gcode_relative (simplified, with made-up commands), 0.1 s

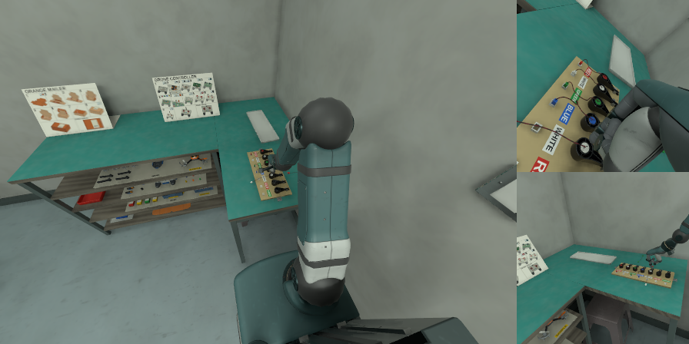R 578 -60 71, 9 1 -100, 98 -17 8, 0, tips 21 44 81, 18 45 124, 6 44 74. Base. Head -14 49. Camera 16 154 746, 64 -16 -75, -25 -97 0

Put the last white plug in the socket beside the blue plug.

G91 G1 X0.0 Y0.0 Z0.0 A0.0 B0.0 C0.0 S14.8
M100 (thumb) -2.5 -19.7 17.5
M100 (index) -1.3 18.6 -0.4
